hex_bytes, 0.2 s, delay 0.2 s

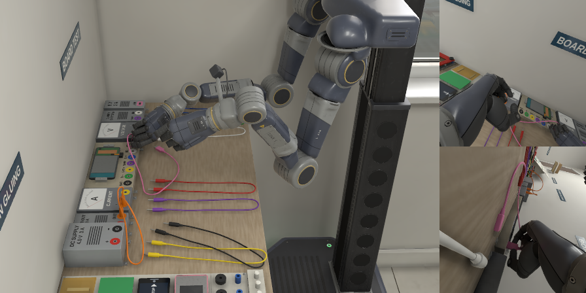R -267 962 1487, -90 43 -4, 2 -6 -100, 2, tips 15 35 105, 18 59 108, 6 45 62, -11 44 56, -22 42 50. L -124 757 1220, -52 59 62, 77 0 64, 7, tips 17 -31 107, 18 -62 108, 7 -44 74, -10 -40 66, -22 -39 60. Base. Camera 999, 0 55 84, 100 -1 0

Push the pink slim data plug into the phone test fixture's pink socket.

7F98007FB7FF7F8803FFF800800800800800800800800800800800800800800800800800800800800800EE1800800800800800800800800800800800800800800800800800800
